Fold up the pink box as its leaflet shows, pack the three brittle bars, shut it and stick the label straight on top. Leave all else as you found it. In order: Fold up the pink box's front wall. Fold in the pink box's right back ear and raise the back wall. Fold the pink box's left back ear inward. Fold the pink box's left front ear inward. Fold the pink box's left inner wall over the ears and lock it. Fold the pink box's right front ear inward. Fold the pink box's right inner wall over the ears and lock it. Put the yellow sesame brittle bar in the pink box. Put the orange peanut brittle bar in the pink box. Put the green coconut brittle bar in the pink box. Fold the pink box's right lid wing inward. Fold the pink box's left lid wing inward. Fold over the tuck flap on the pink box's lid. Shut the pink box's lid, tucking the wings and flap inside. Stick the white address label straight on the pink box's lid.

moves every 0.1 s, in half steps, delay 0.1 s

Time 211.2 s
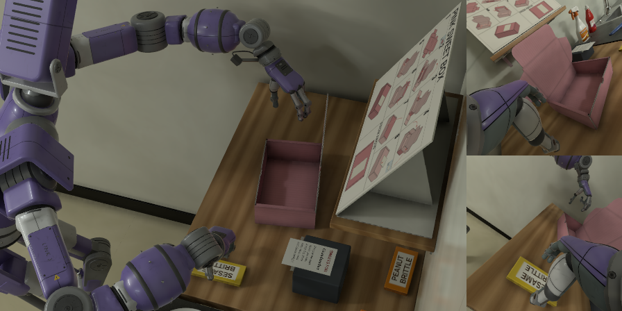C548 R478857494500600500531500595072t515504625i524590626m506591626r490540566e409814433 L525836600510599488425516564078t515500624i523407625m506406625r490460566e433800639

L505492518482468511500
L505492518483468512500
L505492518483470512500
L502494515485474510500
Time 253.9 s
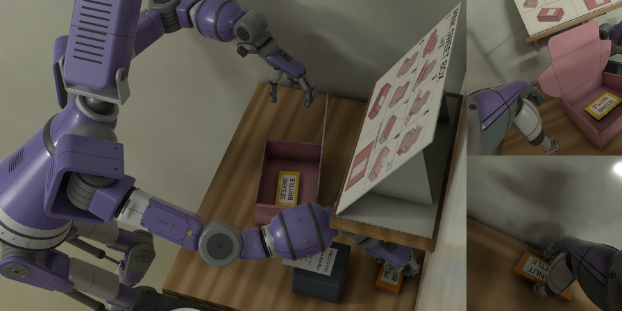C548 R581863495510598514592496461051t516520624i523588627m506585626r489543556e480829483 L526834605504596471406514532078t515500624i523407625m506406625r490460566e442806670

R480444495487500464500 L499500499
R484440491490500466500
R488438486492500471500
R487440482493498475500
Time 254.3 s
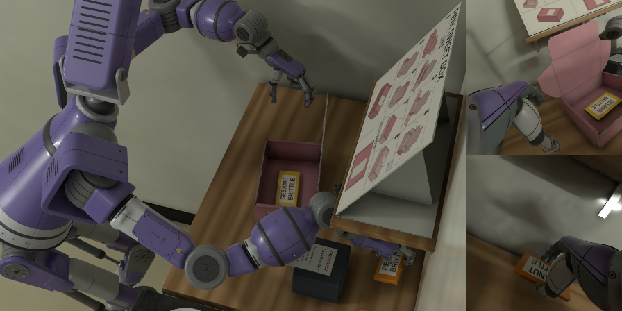C548 R579851492534594506588470462051t516520624i523587627m506585626r490543555e473835472 L526834605504596471406514532078t515500624i523407625m506406625r490460566e442806670

R477446484497498486500t498516497m501484497e479492461
R463450490501500496500
R445460498505500510500
R428472499509500522500
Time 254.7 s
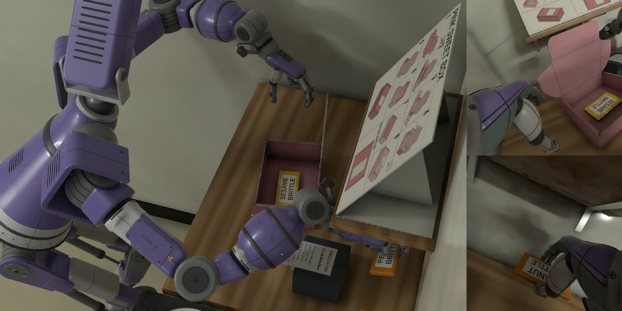C548 R571840490539592507586466463051t515520624i523587627m507585626r490543555e468833465 L526834605504596471406514532078t515500624i523407625m506406625r490460566e442807670

R419478479511498529500
R411482455512498531500
R409488440511498526500
R409494443508498521500e440474436
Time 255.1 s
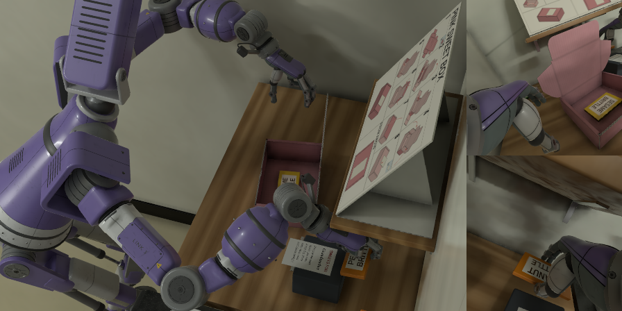C548 R553837483521597514591486462051t515520624i523587627m507585626r490543555e461830455 L526833605504596471406514532078t515500624i523407625m506406625r490460566e442807670

R404498477505496518500e440474441
R405502521502494513500e449486458
R406506552502492507500
R408506567500492506500
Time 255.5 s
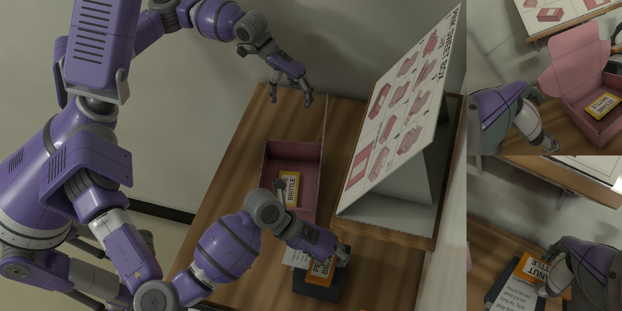C548 R533837485513598517593494465051t514520624i523587627m507585626r490543555e449826445 L526834605504596471406514532078t515500624i523407625m506406625r490460566e442807670

R411506576500492506500
R418506582500490506500
R437506592500490506500
R460506602500490506500e557526545
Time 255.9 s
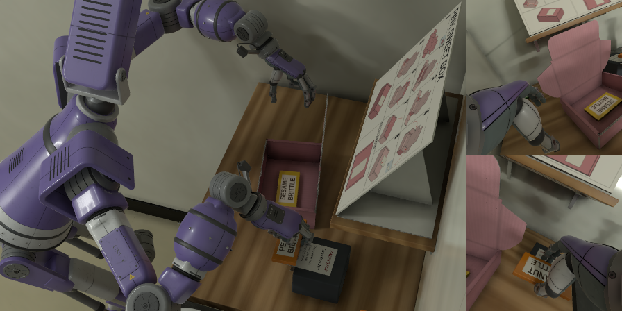C548 R517838499510598517595495470051t514520624i523587627m507585626r490543555e448827444 L526833605504596471406514532078t515500624i523407625m506406625r490460566e442806670

R487504611502490504500e576510559
R507502613500492503500e583490563
R518502613500492503500e582478568
R521506615500492503500e576476573
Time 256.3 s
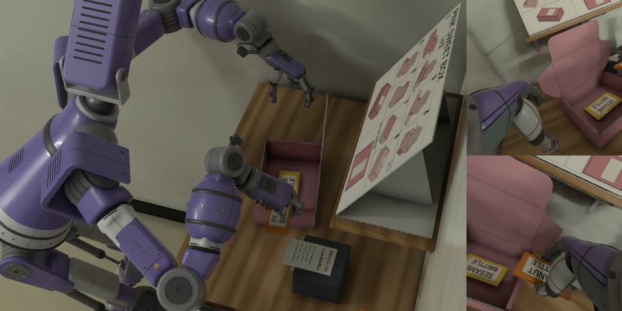C548 R516839525506598517597498476051t514520624i523587627m507585626r490543555e466828459 L526834605504596471406514532078t515500624i523407625m506406625r490460566e442807670

R523510611500492503500e565482577
R520514608500492503500e555496581
R519518603501492501500e546508583
R516520594501492501500t501516497e536508579
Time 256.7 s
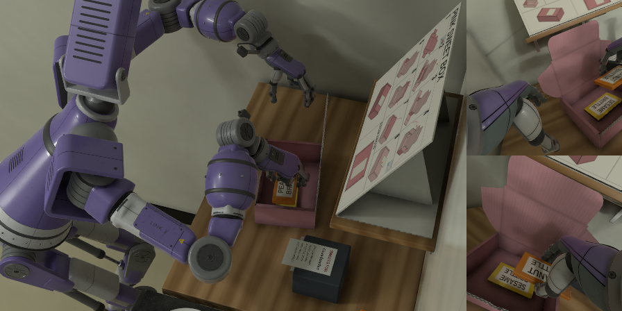C548 R520841545503598517598500481051t514520624i523587627m507585626r490543555e476825472 L526834605504596471406514532078t515500624i523407625m506406625r490460566e442806670

R511514562500494500500e520506552
R505506530
hold
hold
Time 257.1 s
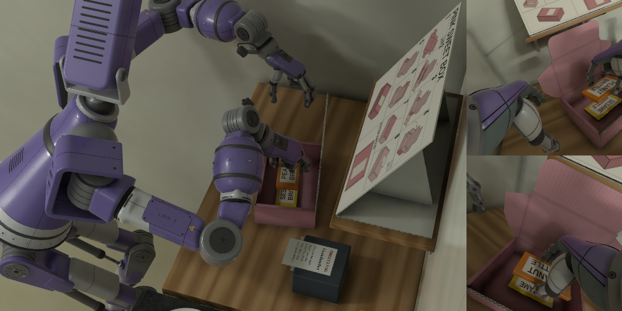C548 R522844556503599517599500485051t515520624i523587627m507585626r490543555e482827484 L526833605504596471406514532078t515500624i523407625m506406625r490460566e442807670

R500500500
hold
R500506500
R497538500
R496570502
R496574502
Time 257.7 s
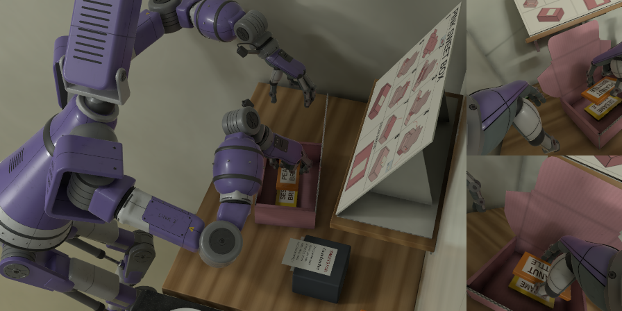C548 R522847556503598517599500485051t515520624i523587627m507585626r490543555e481829483 L526833605504596471406514532078t515500624i523407625m506406625r490460566e442807670

R497556500
R499538499
R500528500
R500514500
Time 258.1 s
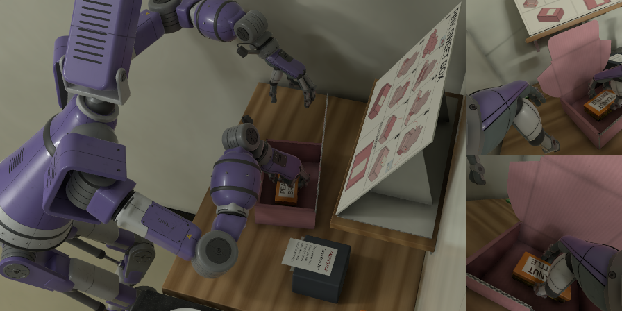C548 R521859556503598517599500485051t515520624i523587627m507585626r490543555e477835482 L526834605504596471406514532078t515500624i523407625m506406625r490460566e442807670

hold
hold
R500502500t500508499m500492499 Lt500499500m500501500
Rt499500500m500499500 Lt500490501i500505501m500505500r500500499
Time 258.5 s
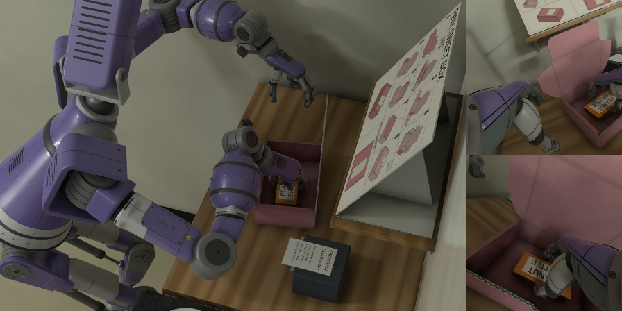C548 R521861556503598517599500485051t515520624i523587627m507585626r490543555e477836481 L526833605504596471406514532078t515500624i523407625m506406625r490460566e442807670

Rt500499500i500501500m500501500 Lt500498500i500502500m500502500r500500501
Rt500499500i500502500m500502500 Lt500492500i500504500m500504500r500500499
Rt500498500i500503500m500502500 Lt500482499i500509500m500509499r500500498
Rt500498500i500504501m500502500 Lt500499500i501500500m500502500r500500501
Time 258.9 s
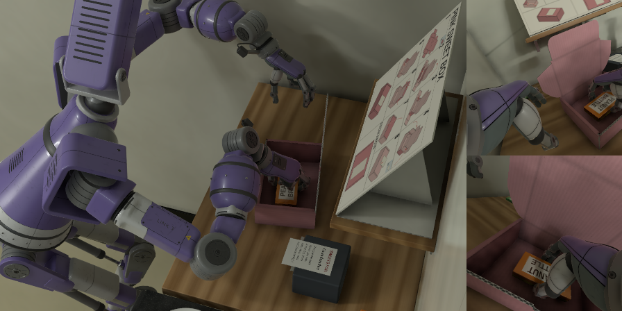C548 R521861556503598517599500485055t515518625i523589627m507587626r490543555e477836481 L526834605504596471406514532061t515489625i523413626m506412625r490460565e442807670

Rt500487500i500511499m500507500r500498504 Lt500507500m500497501r500500501
Rt500484500i500512498m499506500r500497506 Lm500495501
Rm499504500r500498508
hold
